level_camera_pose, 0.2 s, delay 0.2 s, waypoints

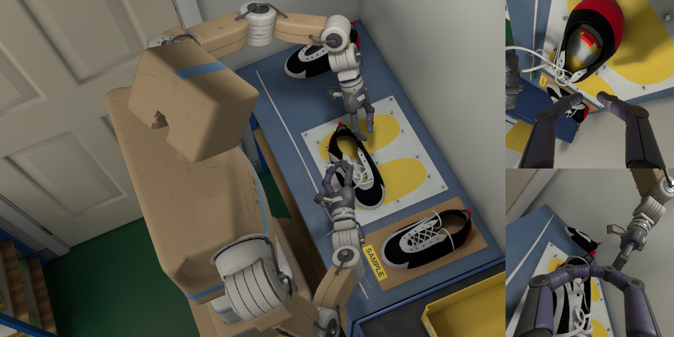R 37 1531 705, -6 8 99, 65 -75 10, 0, tips 0 -8 131, 0 4 132. L 126 1537 794, 24 83 -51, 49 35 80, 20, tips 0 19 146, 0 -18 146. Base. Camera 1660, -11 90 41, 99 12 0
R509883426494508599565425510000t500500500i500500500 L531884448524583449549535580020t500500500i500500500 B500500500

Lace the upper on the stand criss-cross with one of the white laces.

R509885425494498600557418502000t500506496i500490494 L532884448524583449549535580021i500499500 B501500500
